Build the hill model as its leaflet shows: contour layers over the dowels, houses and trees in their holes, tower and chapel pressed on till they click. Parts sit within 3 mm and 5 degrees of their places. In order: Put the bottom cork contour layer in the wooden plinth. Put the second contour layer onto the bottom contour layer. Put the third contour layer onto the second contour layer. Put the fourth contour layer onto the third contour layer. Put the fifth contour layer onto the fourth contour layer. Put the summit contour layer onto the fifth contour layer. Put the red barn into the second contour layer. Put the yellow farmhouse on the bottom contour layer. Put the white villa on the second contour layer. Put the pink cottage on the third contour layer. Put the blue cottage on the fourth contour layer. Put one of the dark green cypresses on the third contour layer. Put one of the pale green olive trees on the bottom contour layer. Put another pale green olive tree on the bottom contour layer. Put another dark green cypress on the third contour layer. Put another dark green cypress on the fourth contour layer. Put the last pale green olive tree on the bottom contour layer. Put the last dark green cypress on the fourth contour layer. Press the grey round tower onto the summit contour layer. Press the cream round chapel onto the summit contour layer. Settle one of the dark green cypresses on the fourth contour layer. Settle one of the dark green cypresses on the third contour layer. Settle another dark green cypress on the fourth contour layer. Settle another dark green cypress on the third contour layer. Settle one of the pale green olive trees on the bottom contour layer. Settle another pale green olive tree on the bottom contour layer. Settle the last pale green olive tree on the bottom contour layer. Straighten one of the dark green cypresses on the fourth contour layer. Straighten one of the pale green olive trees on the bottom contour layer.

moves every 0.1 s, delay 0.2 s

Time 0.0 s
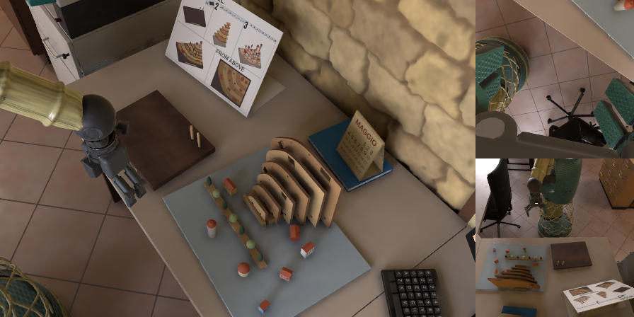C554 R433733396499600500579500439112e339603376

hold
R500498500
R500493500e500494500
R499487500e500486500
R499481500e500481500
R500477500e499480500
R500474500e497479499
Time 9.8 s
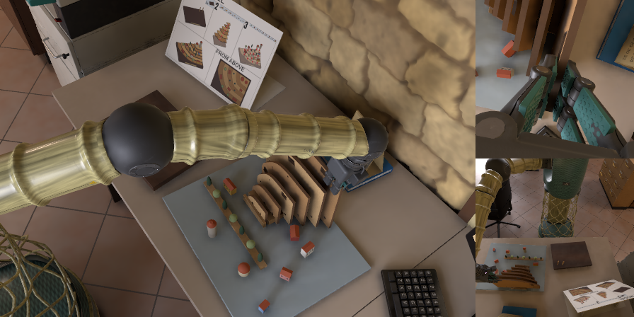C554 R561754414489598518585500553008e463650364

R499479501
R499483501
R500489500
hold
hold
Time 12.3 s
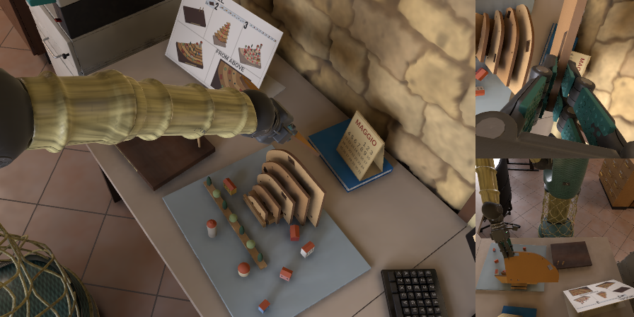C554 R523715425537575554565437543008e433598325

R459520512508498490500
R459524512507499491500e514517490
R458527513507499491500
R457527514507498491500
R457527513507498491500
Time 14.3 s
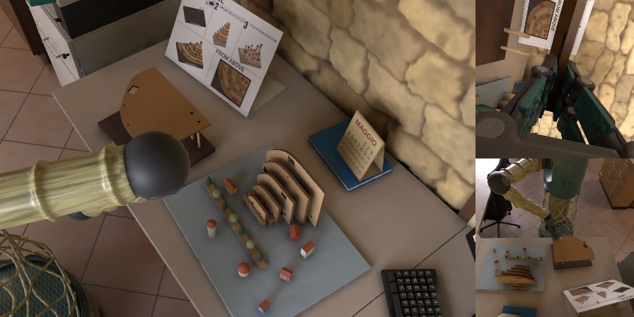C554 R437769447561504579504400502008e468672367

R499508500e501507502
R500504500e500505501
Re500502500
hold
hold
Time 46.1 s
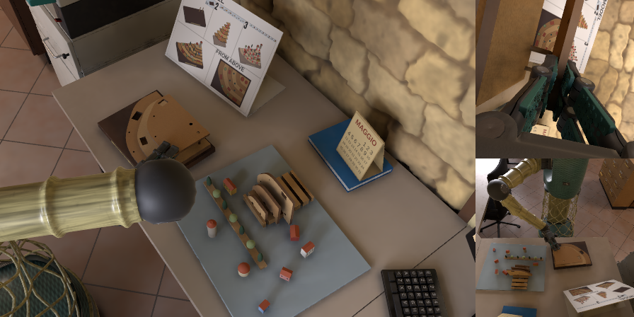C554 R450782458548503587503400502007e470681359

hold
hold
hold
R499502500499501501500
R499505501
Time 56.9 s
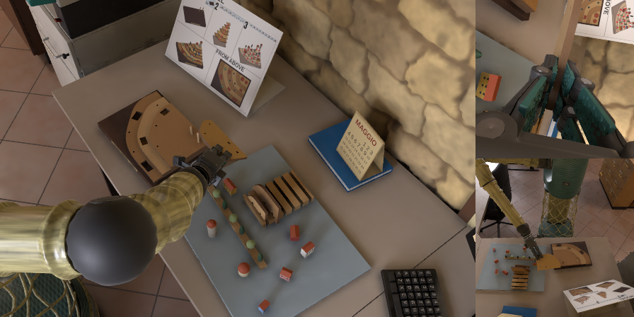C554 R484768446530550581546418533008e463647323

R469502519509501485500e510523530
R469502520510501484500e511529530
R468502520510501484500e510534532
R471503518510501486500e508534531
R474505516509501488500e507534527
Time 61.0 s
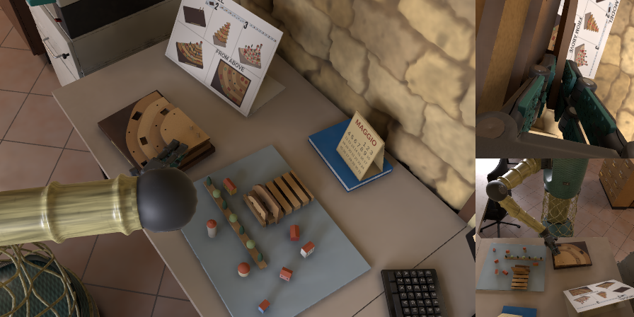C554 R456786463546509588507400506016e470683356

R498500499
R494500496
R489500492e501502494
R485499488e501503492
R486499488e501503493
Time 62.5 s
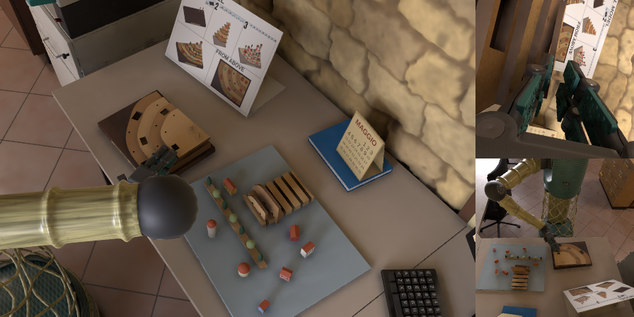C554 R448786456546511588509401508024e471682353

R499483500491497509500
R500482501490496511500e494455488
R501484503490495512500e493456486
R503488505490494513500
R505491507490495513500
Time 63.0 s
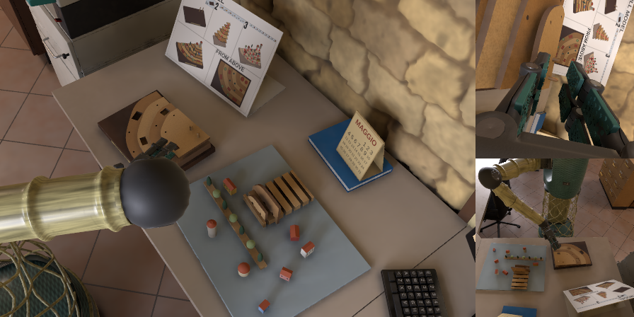C554 R448777457535536587527408527024e468661348

R507495509490496513500
R508497510490497514500
R509498511490498514500
R509498511490499513500
R509499511489501511500
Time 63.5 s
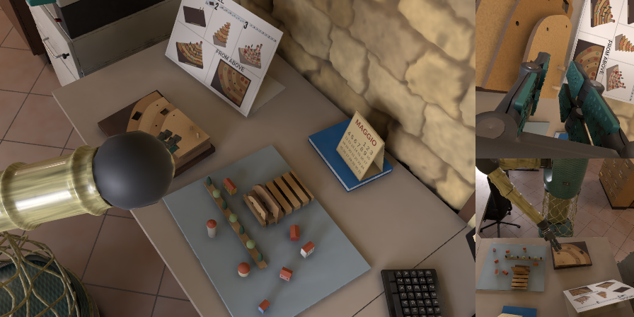C554 R452775461519556581544422544024e464645348

R509498511487503510500
R508498511486504510500
R508498511485505509500
R509499511484507507500
R509498511484507505500
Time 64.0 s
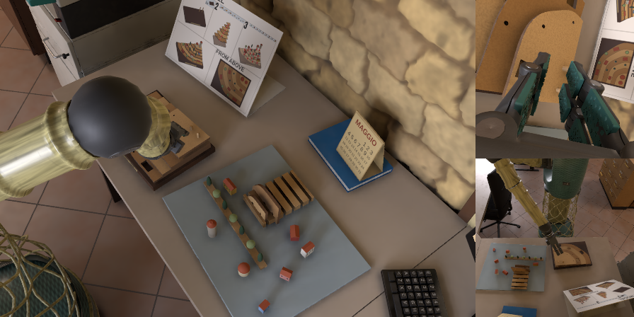C554 R456774467510577563561445557024e454629365

R508498511483507504500
R508499510483507504500
R509499509483507503500
R509499509483506503500
R508499510482505503500
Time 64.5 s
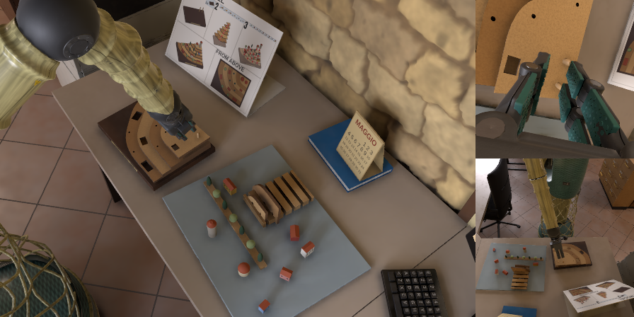C554 R462774473509594532573472562024e431615399

R508499510483505503500e455507558
R508500510484504504500
R507502509487503504500
R506504506491503504500e495516518
R504505504494502504500e505513507
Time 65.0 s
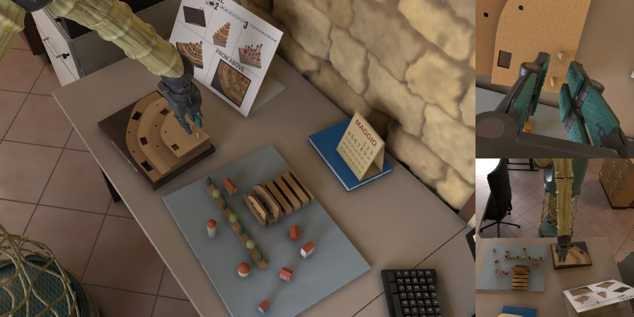C554 R466774478503600504579495561024e412619425

R503505502e507509501
R501504501499500500500e505505499
R500502500e503502499
R500500500500500500500e501500500
hold
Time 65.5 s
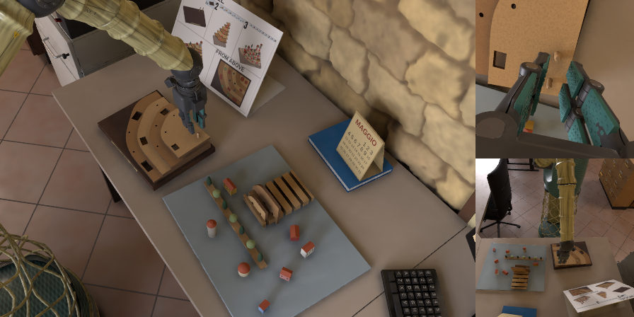C554 R467776479500600500580500560024e414623426

hold
R500502499
R500504499
R500506499
R500508499
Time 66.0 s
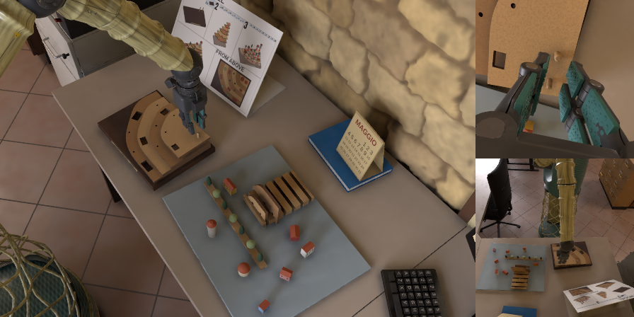C554 R467777479500600500580500560024e415624427

R499509499
R499509500
R500508500
R500508500
R500508500
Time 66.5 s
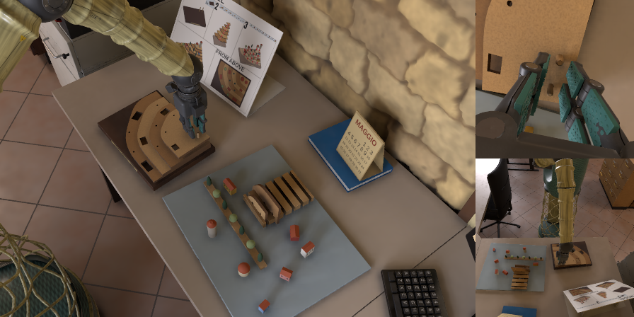C554 R467782478500600500580500560024e416627428

R500508500
R500508500
R500508500
R500506500
R500504500
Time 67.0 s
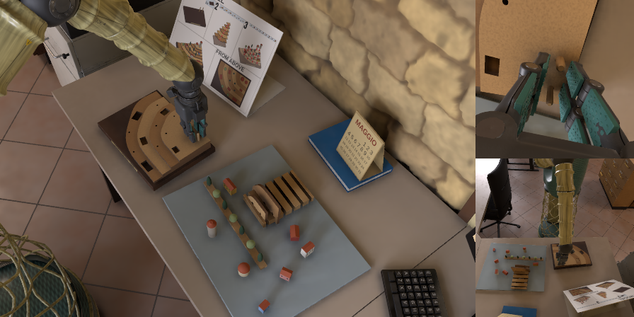C554 R467787478500600500580500560024e418631429

R500503500
hold
hold
R500497500500500500500
R500490500
R501480499
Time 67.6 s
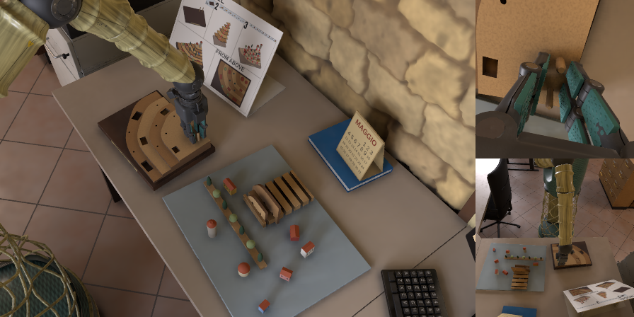C554 R467787478500600500580500560024e418631429

R503473496501500500497
R508474490501500501500
R515479482502501502500e508485480
R524486474503501502500e518489472
R530490468503501502500
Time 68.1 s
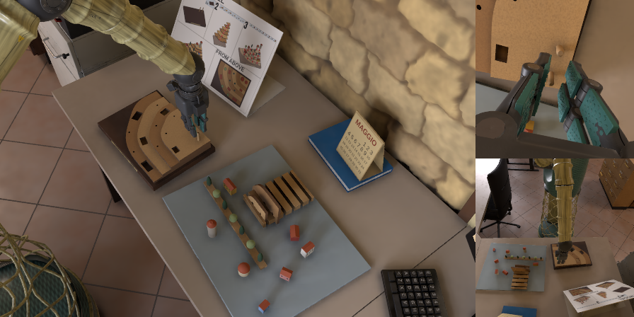C554 R471775474499600502580500559021e418622421

R533494463503501503500
R535497461504502503500
R535497460504502503500
R535496460504501503500
R535496461504501502500e526505457
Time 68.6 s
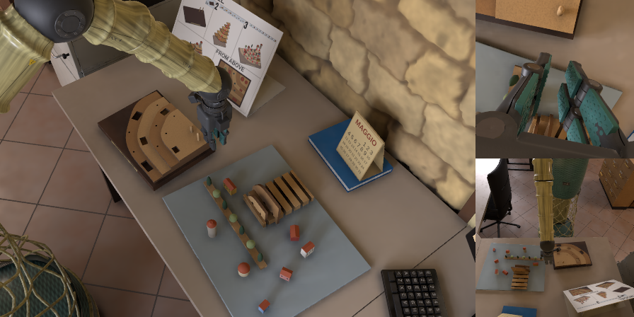C554 R487771457494600508582500557021e436620399

R535497461504501502500e523507458
R535497461504502503500e522509457
R535496461504502503500e521510457
R534497462504501502500e519511459
R533498463504501502500e517514462
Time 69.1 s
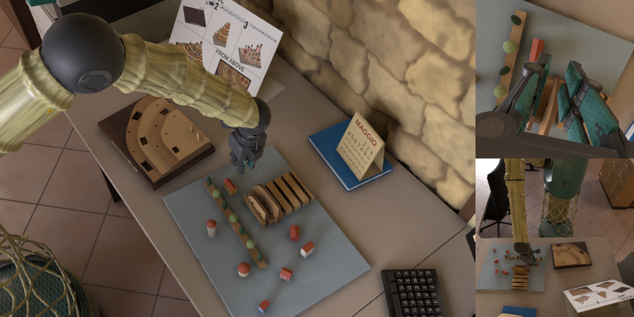C554 R507769435489598516583500555021e449624375

R528500468504501502500e514514469
R523502475503501502500e511513476
R515504484e508511485
R507506491
R503503497500501500500
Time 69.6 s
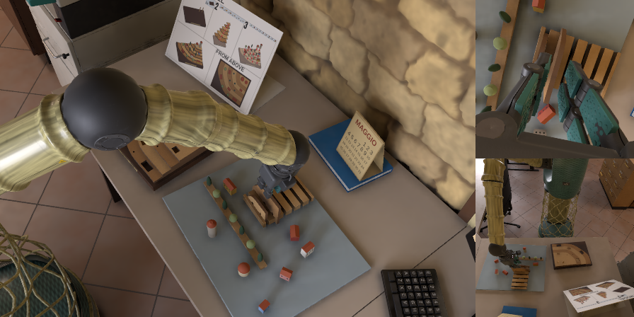C554 R523769418485596523584500554021e457632359

hold
hold
hold
hold
hold
hold
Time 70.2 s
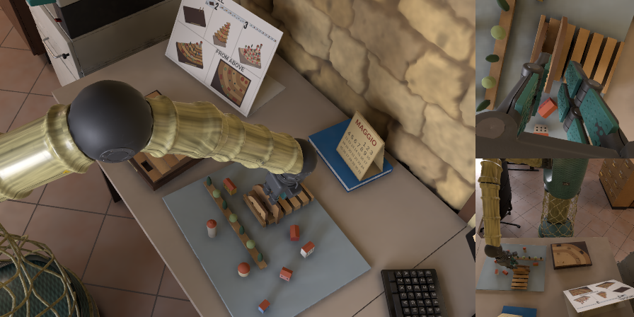C554 R525771416485596523585500553021e457633358

hold
R499502501
R499505501
R499509500
R499512499
R499515499
R500516500
R500516501
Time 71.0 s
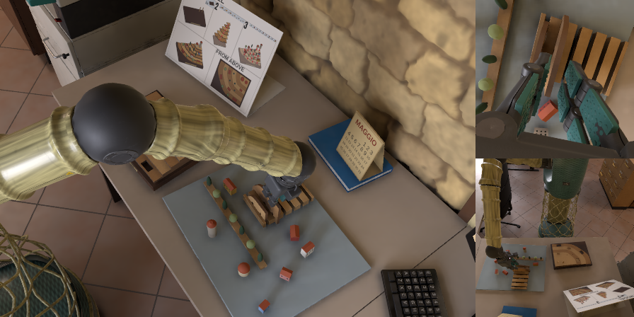C554 R524775416485596523585500553021e459637359

R500516500
R500513500
R500508500
R499504500
hold
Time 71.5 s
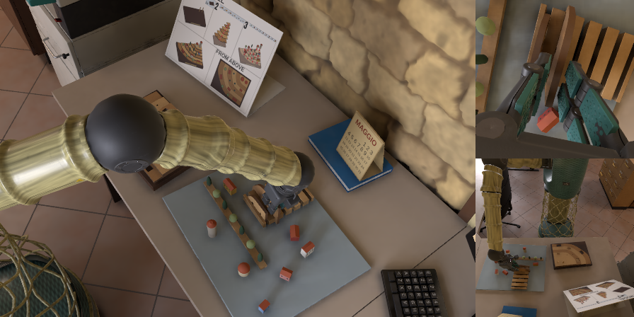C554 R525784416485596523585500553021e461642360

R499499501
R499499501500500500479
hold
hold
hold
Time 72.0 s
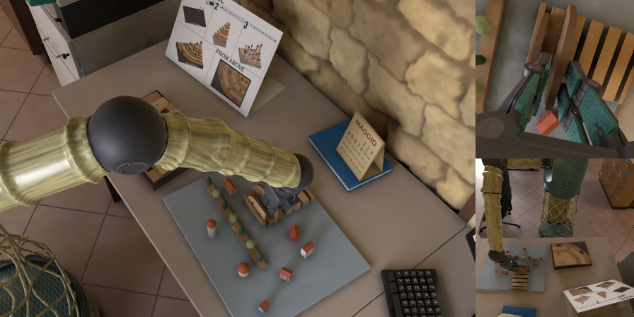C554 R524784416485596523585500553007e461642360

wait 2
R500497500
R500493500
R500488500
R499483500
R499480500
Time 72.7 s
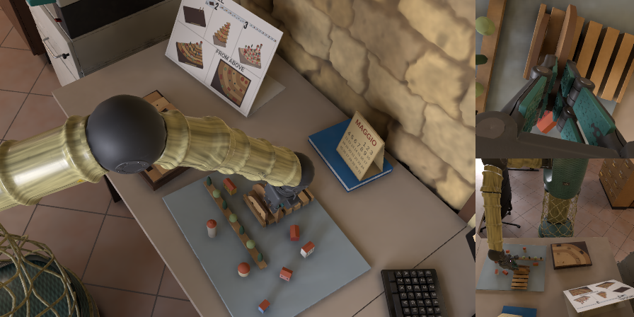C554 R525782416485596523585500553007e461640359

R500480501
R500486501
hold
hold
hold
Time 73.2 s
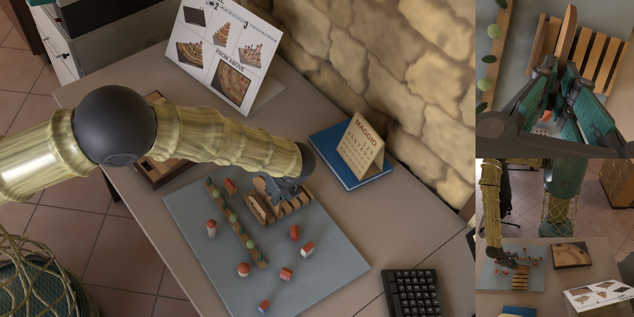C554 R525774417485596523585500553007e458635358

hold
R496497502502500498500
R492494506503500496500e495489496
R488493510505499493500e493484494
R484494514506499491500
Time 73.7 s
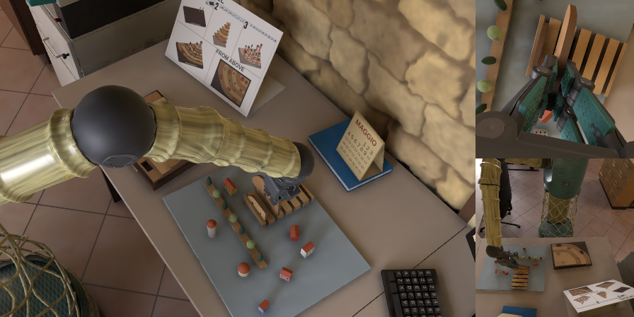C554 R523773418488596526585497553007e458633357

R479496517508499489500
R476498519510499486500
R474499520511499485500
R473498521510498486500
R473499521510498486500
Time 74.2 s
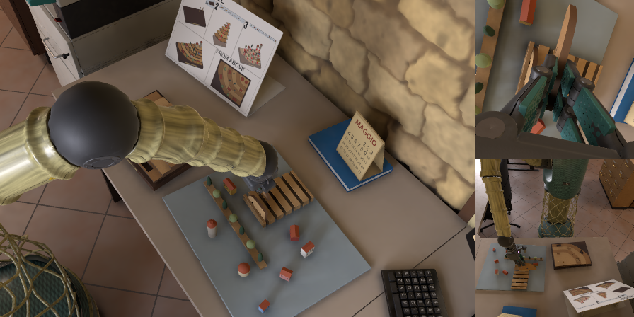C554 R510771428511590543579466551007e455625348

R474499522511498486500
R474499521511499486500
R474499521511499485500
R474500521511498485500e511523482
R473500521511498486500e512528484
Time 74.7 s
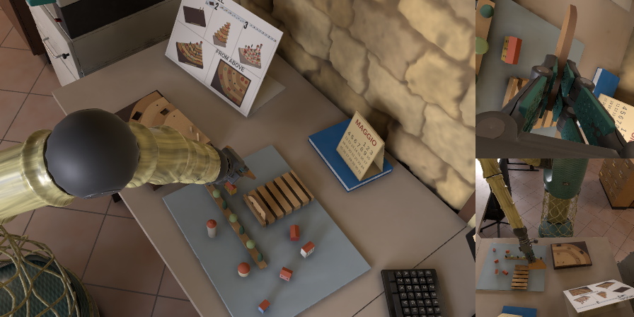C554 R497771439530576558566439545007e457629339

R474499521511498486500e513531489
R474500521511498485500e513531496
R473500522511498485500e513532503
R472500522511499485500e513534508
R473499521511499485500e512534513
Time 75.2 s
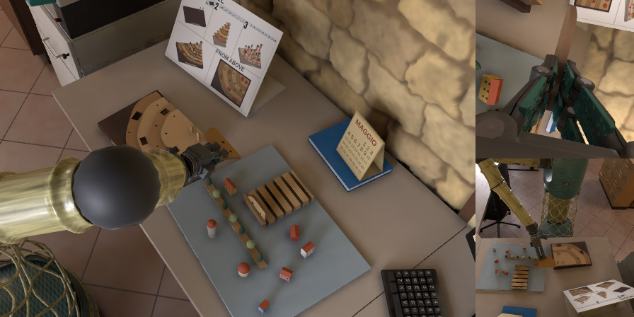C554 R481770451547549573542414530007e463644337

R473500520511498485500e511535517
R473500521510498485500e510535521
R473500521510498486500
R476502519510498487500
R478505518509498488500
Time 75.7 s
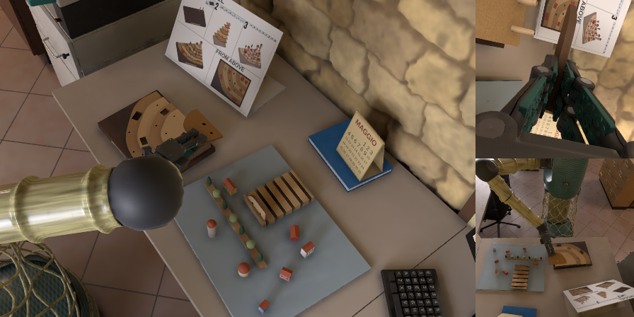C554 R467769461554523581519403515007e468661347

R484509513507499490500
R489513509505499493500e502528517
R494515505e501522511
R498514502e501515505
R499511500
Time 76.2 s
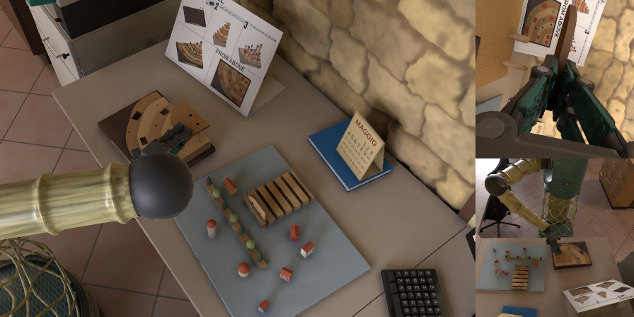C554 R459775467555505584504400503007e469675358

R499509500
hold
hold
hold
hold
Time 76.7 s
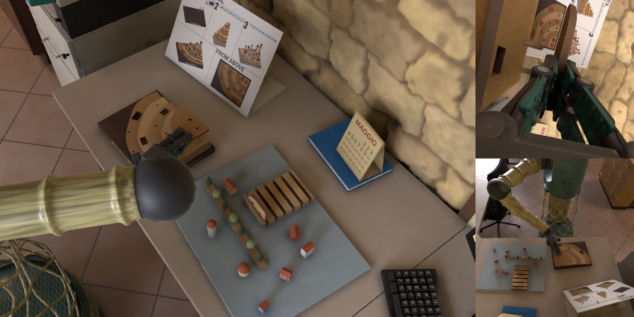C554 R459778467555505584504400504007e470679359

R500502500500500499500
R500503500501500499500
R500504500
R500505500501500499500
R499506500
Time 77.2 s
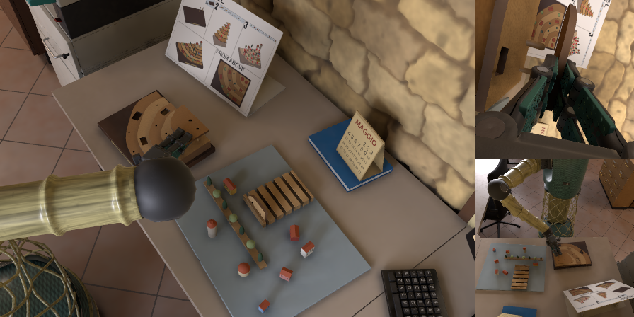C554 R459779467555504584503400503007e470680360

R499506500
R500506500
R500506500
R500506500
R499505500
